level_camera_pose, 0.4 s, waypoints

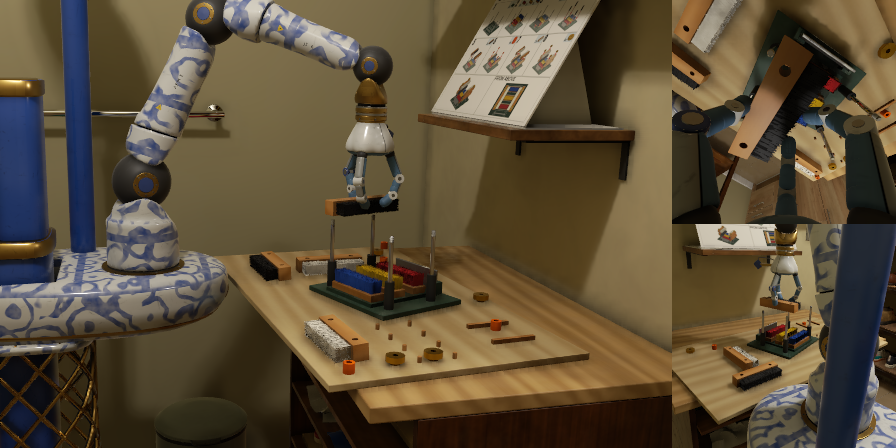R 68 248 1484, 0 100 0, 58 0 -81, 53, tips 0 -45 147, 22 19 144, -22 19 144. Base. Camera 445, 0 20 98, 100 -3 0
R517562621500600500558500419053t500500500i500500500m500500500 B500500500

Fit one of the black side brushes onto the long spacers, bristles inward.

R515564625498600502559502419038t500520496i492489496m507488496
